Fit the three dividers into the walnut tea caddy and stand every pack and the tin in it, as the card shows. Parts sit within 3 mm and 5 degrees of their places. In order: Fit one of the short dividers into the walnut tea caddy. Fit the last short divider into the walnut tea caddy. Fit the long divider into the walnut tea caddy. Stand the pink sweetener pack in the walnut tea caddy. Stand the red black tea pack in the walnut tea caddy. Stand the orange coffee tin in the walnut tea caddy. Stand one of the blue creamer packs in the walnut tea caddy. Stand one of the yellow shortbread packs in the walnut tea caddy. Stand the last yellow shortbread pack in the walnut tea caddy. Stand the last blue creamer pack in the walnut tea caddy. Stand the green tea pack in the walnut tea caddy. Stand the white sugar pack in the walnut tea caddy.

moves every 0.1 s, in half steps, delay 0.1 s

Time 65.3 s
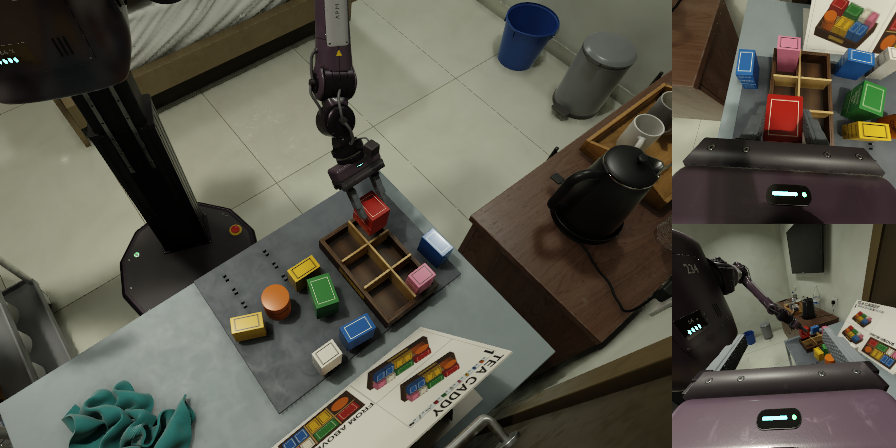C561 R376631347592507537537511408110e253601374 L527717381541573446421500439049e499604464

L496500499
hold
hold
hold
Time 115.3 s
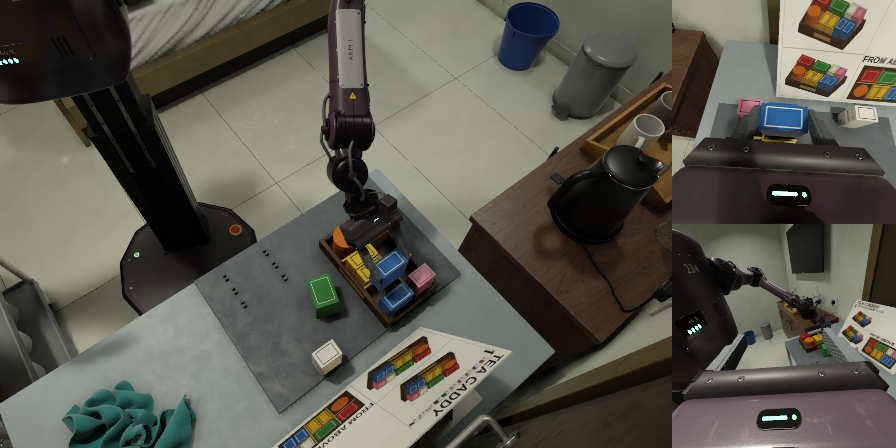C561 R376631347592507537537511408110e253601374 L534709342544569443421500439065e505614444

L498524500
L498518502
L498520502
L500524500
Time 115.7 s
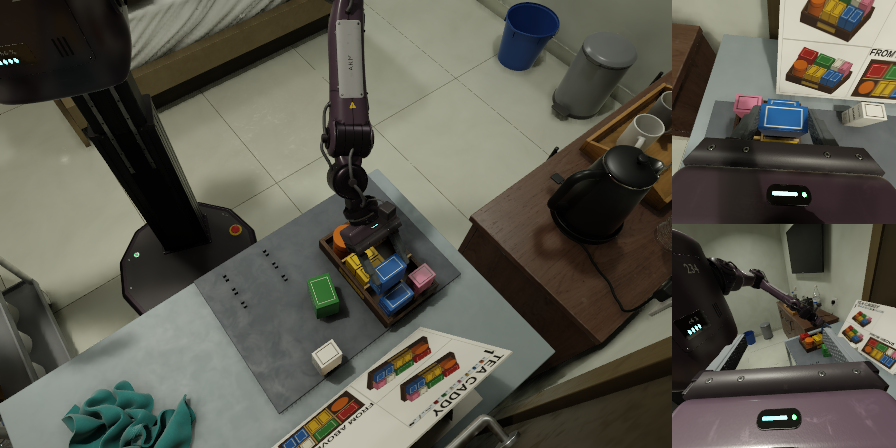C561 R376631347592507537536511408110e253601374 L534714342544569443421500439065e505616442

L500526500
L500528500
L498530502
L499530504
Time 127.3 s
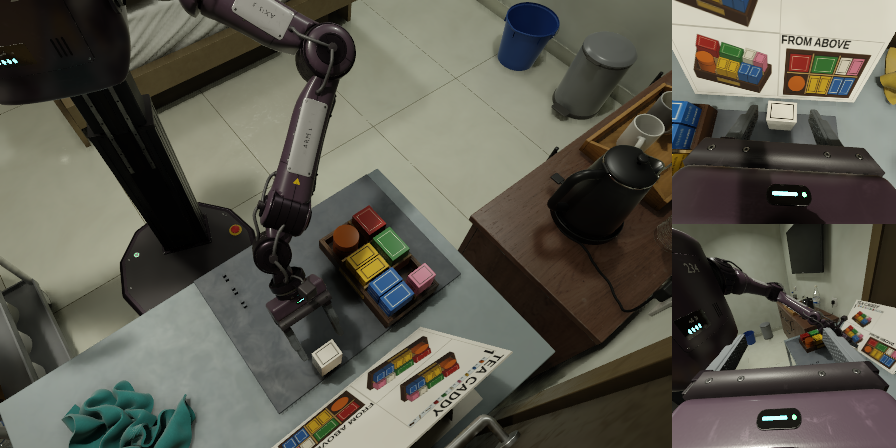C561 R376631347592507537537511408110e253600374 L499722307543568441419500441073e498637413

hold
L502502500
L509514492
L513526485
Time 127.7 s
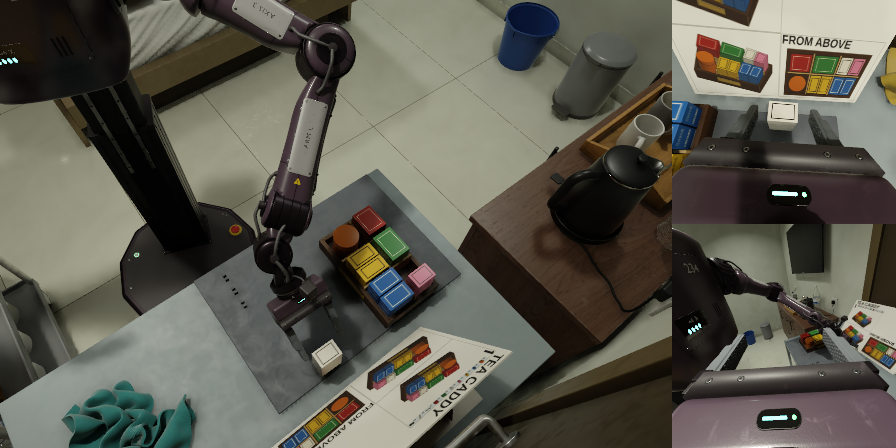C561 R376631347592507537537511408110e253601374 L500723306543568441419500441073e498637413

L513530483
L510524488500500498500
L505512495
hold
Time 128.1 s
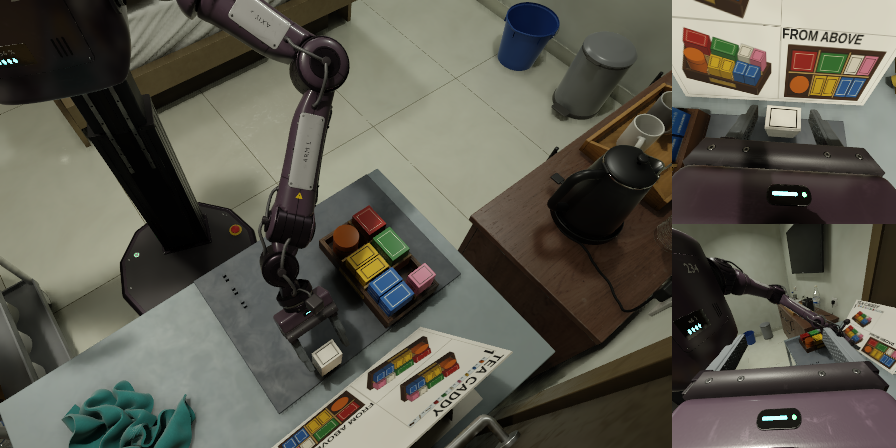C561 R376631347592507537536511408110e253601374 L502729303543568441419500441073e496641409

hold
hold
L500498502500500500474
hold
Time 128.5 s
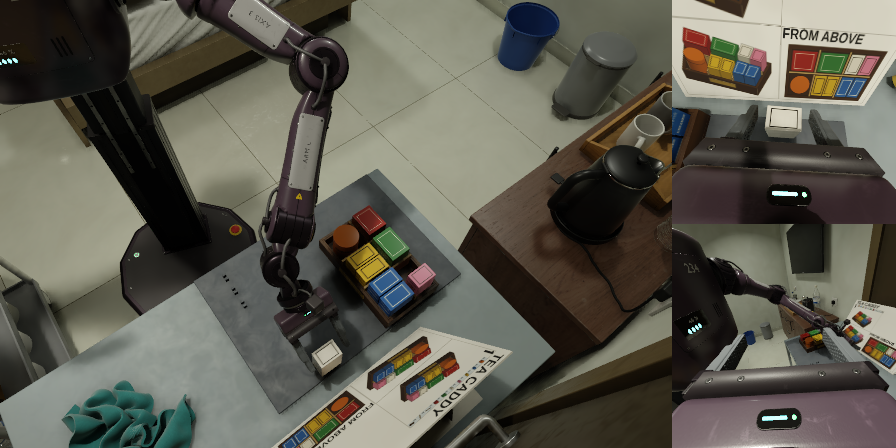C561 R376631347592507537537511408110e253600374 L502729303543568441419500441073e495641409

L498498500
hold
hold
hold
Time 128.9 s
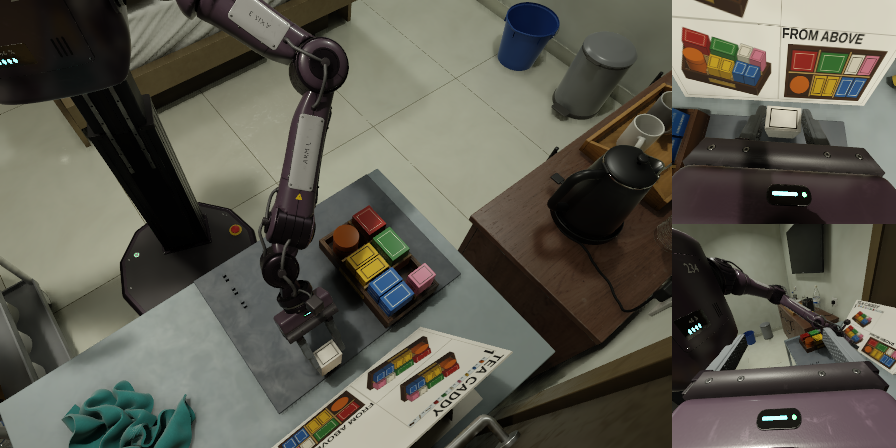C561 R376631347592507537537511408110e253601374 L502729303543568441419500441050e495641409

L500496502
L500482502500500500496
L503464503
L506442511
L514424517
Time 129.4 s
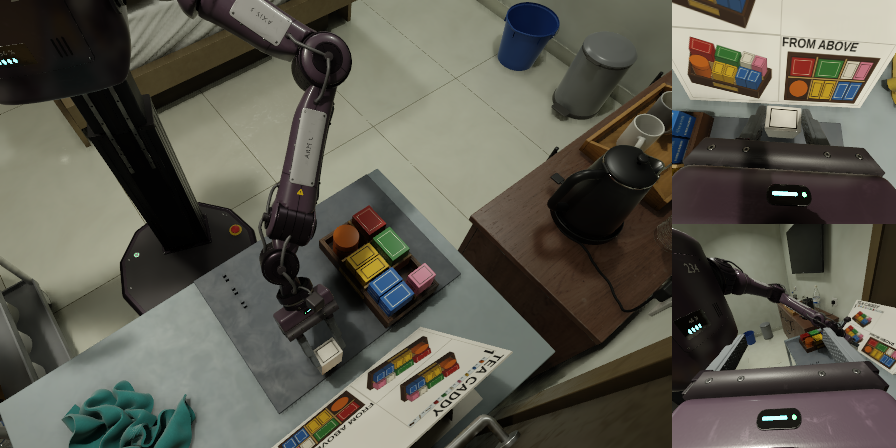C561 R376631347592507537537511408110e253600374 L503724303543568441419500441050e497639410

L527416529
L540420545
L553434558
L561452567500498500500
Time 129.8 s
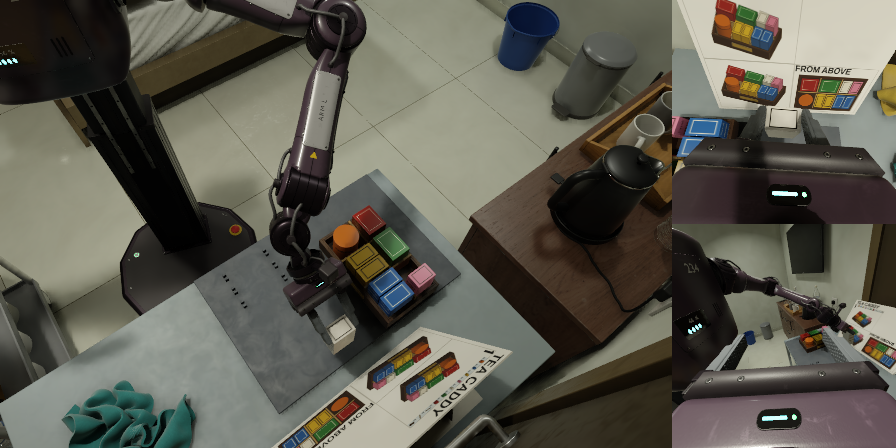C561 R376631347592507537537511408110e253600374 L509706311543568441419500441050e503630420

L567468574
L568482578
L570490577
L570496577500498500500
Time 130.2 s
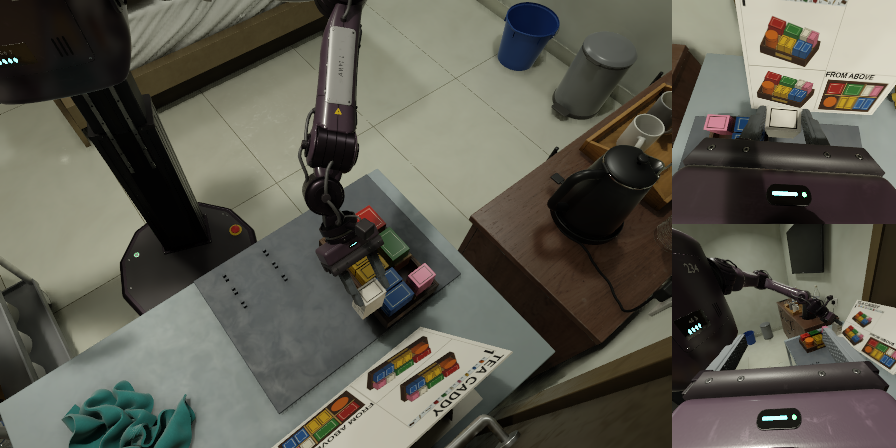C561 R376631347592507537537511408110e253601374 L524700327544568441420500441050e506619435

L570498577
L568500578
L565500574
L559502567
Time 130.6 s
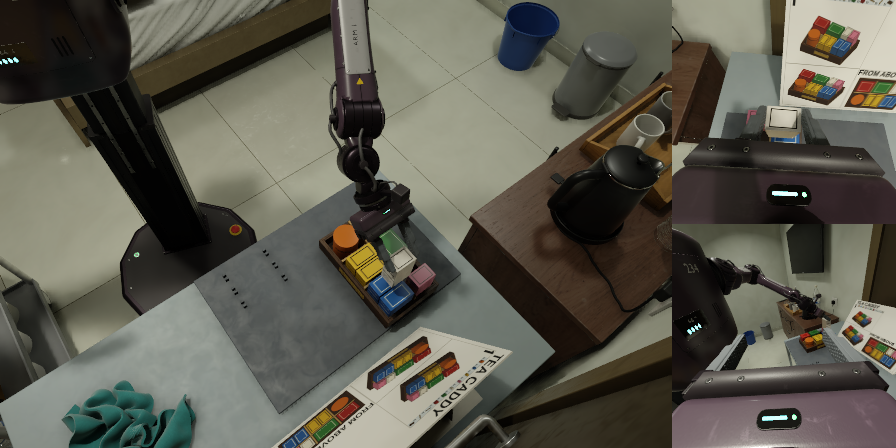C561 R376631347592507537537511408110e253601374 L540701344544568442420500440050e505610447

L541510547500498500500
L522516526
L506510511
L499502504500500498500
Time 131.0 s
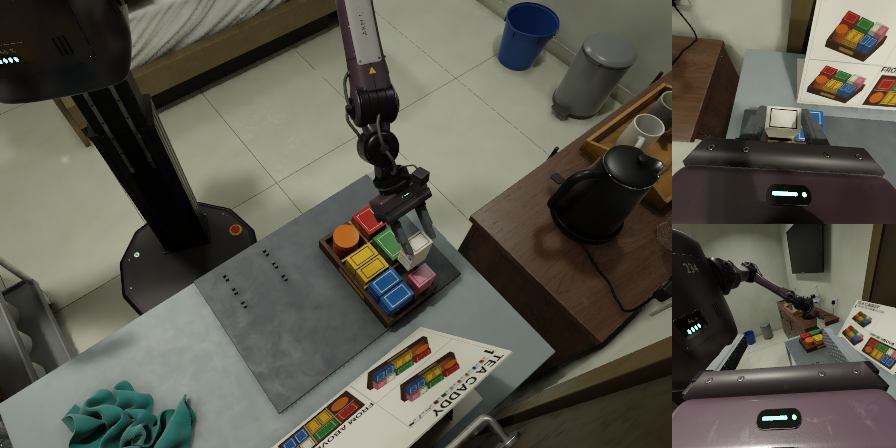C561 R377631347592507537537511408110e253601374 L548703353544568442421500439050e504606450

hold
hold
hold
hold
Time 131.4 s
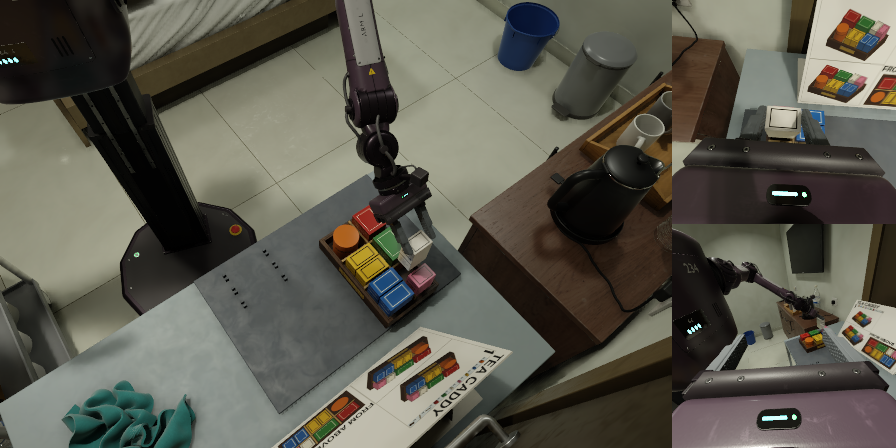C561 R376631347592507537537511408110e253601374 L548704353545568442420500439050e504606450

L498506500
L498518498
L498530498500500502500
L498538500
